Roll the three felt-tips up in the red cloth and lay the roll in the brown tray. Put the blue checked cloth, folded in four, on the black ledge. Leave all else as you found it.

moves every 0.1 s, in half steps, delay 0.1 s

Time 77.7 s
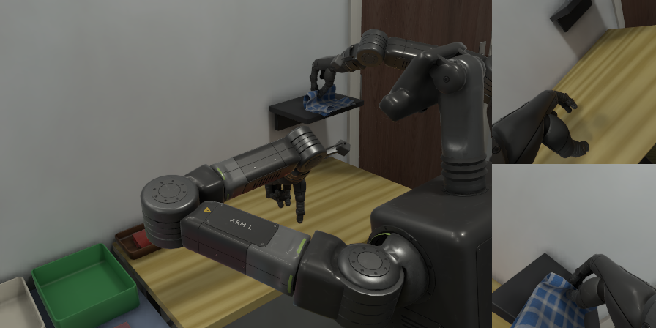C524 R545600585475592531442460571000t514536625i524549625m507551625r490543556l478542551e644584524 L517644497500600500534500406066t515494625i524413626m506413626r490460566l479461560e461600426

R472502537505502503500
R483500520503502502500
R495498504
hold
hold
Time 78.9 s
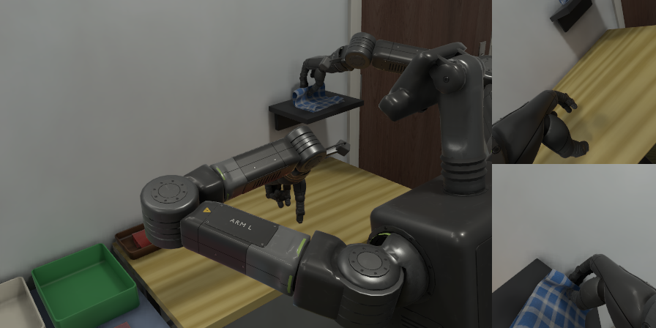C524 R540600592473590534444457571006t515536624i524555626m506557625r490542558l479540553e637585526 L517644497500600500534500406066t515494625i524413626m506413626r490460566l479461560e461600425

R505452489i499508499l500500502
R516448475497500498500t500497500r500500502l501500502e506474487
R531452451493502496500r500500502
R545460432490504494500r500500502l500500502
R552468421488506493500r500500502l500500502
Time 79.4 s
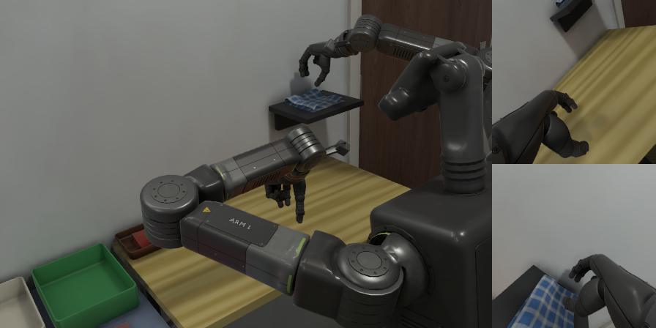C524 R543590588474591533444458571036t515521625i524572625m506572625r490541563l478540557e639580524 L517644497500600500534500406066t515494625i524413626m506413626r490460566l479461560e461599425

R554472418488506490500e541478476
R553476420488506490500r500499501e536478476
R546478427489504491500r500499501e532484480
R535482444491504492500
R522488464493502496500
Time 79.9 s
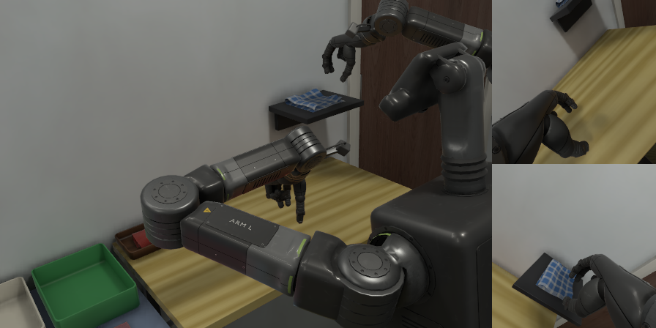C524 R558583566483596524445471578037t515521624i524572625m506572625r490540566l478539559e650575518 L517644496500600500534500406066t515494625i524413626m506413626r490460566l479461560e461600425

R510494485
hold
hold
hold
hold
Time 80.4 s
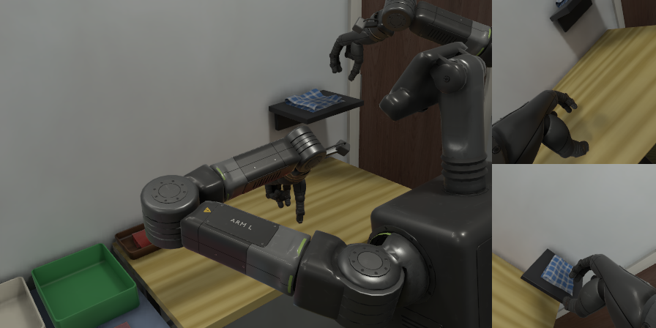C524 R561582562485597521445474580037t515521624i524572625m506572625r490540566l478539559e652574517 L517644497500600500534500406066t515494625i524413626m506413626r490460566l479461560e461600425

hold
R499496494
hold
hold
R499498497
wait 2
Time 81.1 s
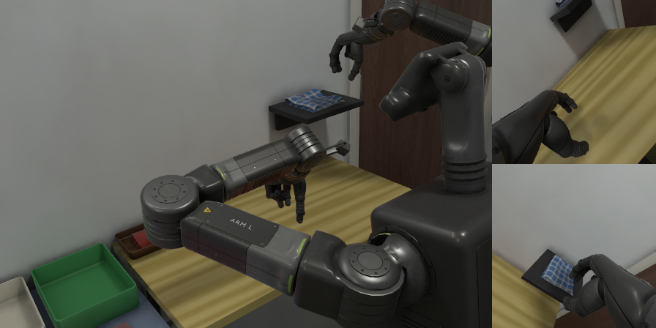C524 R561581562485597521445474580037t515521624i524572625m506572625r490540566l478539559e652574517 L517644497500600500534500406066t515494625i524413626m506413626r490460566l479461560e461600425

hold
hold
hold
hold
hold
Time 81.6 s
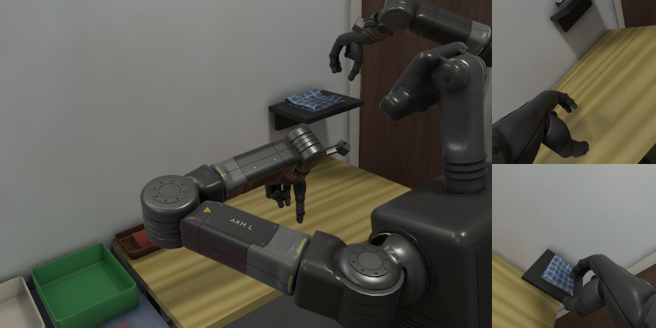C524 R561581562485597521445474580037t515521624i524572625m506572625r490540566l478539559e652574517 L517644497500600500534500406066t515494625i524413626m506413626r490460566l479461560e461600425

done
